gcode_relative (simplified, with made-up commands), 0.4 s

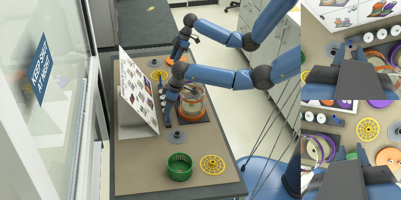R 568 -399 149, 39 12 -91, 33 -94 2, 32. L 655 -36 122, 22 -10 -97, -42 -91 0, 31. Base. Camera 796 976 1026, -5 -77 -64, -99 10 -5

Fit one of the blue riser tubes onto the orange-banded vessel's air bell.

T2 G91 G1 X-0.1 Y-0.3 Z-27.0
